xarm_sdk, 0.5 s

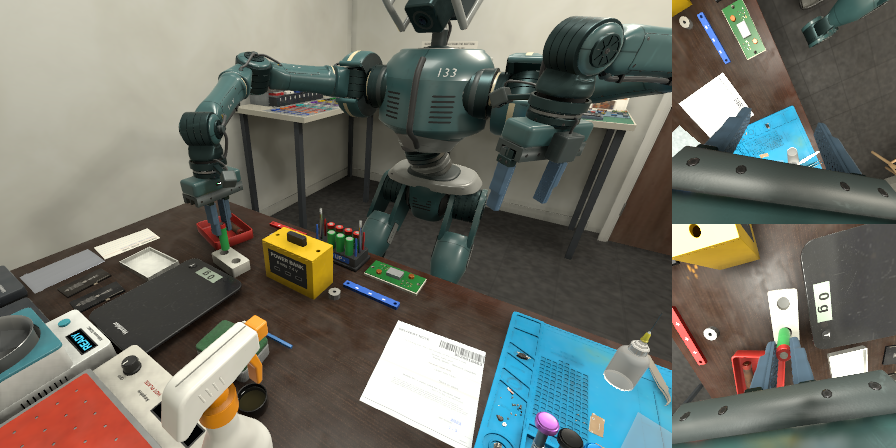R 585 -234 90, 0 2 -100, 100 0 0, 17. L 405 291 229, -6 -8 -99, -79 62 -1, 82. Base. Camera 950 316 436, -72 -49 -48, -57 82 0
right.set_servo_cartesian([584.6, -234.2, 90.4, 180.0, -1.1, 89.9])
right.set_gripper_position(128)
left.set_servo_cartesian([404.5, 291.0, 228.7, -179.6, -5.8, -128.0])
left.set_gripper_position(637)
base.move(0.0, 0.0, 0.0)

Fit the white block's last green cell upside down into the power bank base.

right.set_servo_cartesian([543.6, -171.8, 153.8, 180.3, -33.1, 89.8])
right.set_gripper_position(73)
left.set_servo_cartesian([413.5, 200.9, 226.6, -179.3, -39.0, -113.8])
left.set_gripper_position(247)
base.move(0.1, 0.0, 0.0)
